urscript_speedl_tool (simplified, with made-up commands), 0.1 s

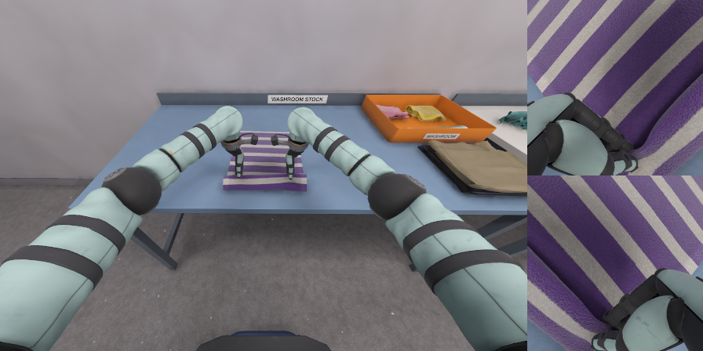R 95 455 431, -1 83 -56, 2 56 83, 0, tips 13 27 105, 18 41 105, 3 38 105. L -88 455 437, -1 83 -56, -2 -56 -83, 0, tips 14 -30 105, 18 -43 106, 3 -41 105. Base. Head 0 34. Camera 1295, 0 73 69, 100 0 0

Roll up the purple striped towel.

right: speedl(in_tool([0.002, 0.027, 0.004, 0.09, 0.00, 0.01]), a=5)
right: rq_move(255)
right: set_thumb([0.000, 0.000, 0.000])
right: set_index([0.000, 0.000, 0.000])
right: set_middle([0.000, 0.000, 0.000])
left: speedl(in_tool([0.002, -0.020, 0.009, -0.09, 0.00, 0.00]), a=5)
left: rq_move(255)
left: set_thumb([0.000, 0.000, 0.000])
left: set_index([0.000, 0.000, 0.000])
left: set_middle([0.000, 0.000, 0.000])
set_base([0.000, 0.000, 0.00])
set_head([0.00, 0.00])
